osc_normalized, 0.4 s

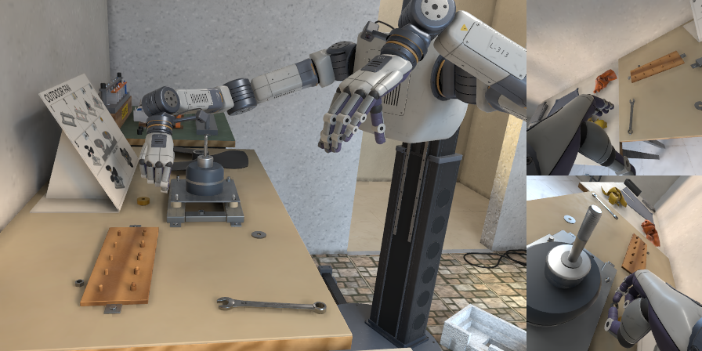R 683 -141 35, 0 0 -100, 44 90 0, 2, tips 18 34 106, 18 58 107, 7 44 64, -10 42 57, -21 41 51. L 544 315 257, 0 0 -100, -100 4 0, 96, tips 15 12 123, 21 -106 124, 4 -106 125, -13 -107 122, -28 -104 102. Base. Camera 1068 815 414, -55 -78 -31, -83 56 6

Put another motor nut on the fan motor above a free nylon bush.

[-0.239, -0.275, 0.144, -0.008, 0.003, -0.225, 0.99, 0.000, 0.000, 0.000, 0.004, -0.007, -0.001, 0.000, 0.004, -0.006, 0.000, 0.000, 0.000, -0.004, 0.010, -0.002, 0.000, 0.000, 0.000, 0.000, 0.000, 0.000, -1.00, 0.000, 0.000, 0.000, 0.000, 0.000, 0.000, 0.000, 0.000, 0.000, 0.000, 0.000, 0.000, 0.000, 0.000, 0.000, 0.000, 0.000, 0.000]
